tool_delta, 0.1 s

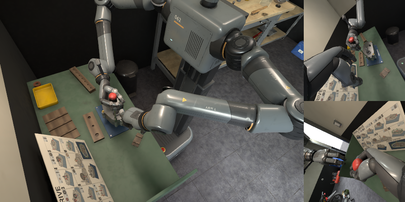R -67 658 439, 89 0 -46, -43 36 -83, 0, tips 17 38 123, 24 52 123, 6 53 123, -14 59 121. L 2 642 326, -1 100 1, 79 1 -62, 58, tips 16 -9 124, 27 -84 125, 6 -84 125, -13 -40 67. Base. Camera 1807, 8 82 57, 99 -10 0

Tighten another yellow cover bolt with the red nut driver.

R502507501477509501500t502510496i500497498m500499499r500498499 L500500500500500500501t500500500i501500500m500500500r500500500 B500500500
